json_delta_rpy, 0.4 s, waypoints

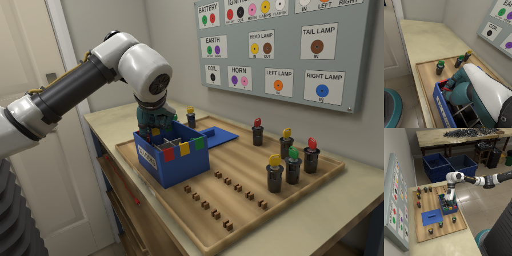R 496 -285 944, -23 30 -93, 72 69 4, 0, tips 15 38 124, 16 54 126, 7 45 63, -10 43 56, -22 41 51. Base. Camera 318 -825 1163, 47 81 -35, 84 -54 -11

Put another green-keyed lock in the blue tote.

{"arm": {"position": {"x": -0.4, "y": -0.1, "z": -0.4}, "rotation": {"roll": -0.2, "pitch": -0.5, "yaw": 0.0}, "grip": 0.03, "thumb": {"thumb_x": -1.2, "thumb_y": -4.0, "thumb_z": 0.2}, "index": {"index_x": -0.9, "index_y": 4.0, "index_z": 0.2}, "middle": {"middle_x": 0.0, "middle_y": -0.6, "middle_z": 0.5}, "ring": {"ring_x": -0.4, "ring_y": -0.5, "ring_z": -0.4}, "little": {"little_x": 0.6, "little_y": -0.5, "little_z": 0.8}}, "base": {"forward": 0.1, "left": 0.0, "turn_left": 0.0}}
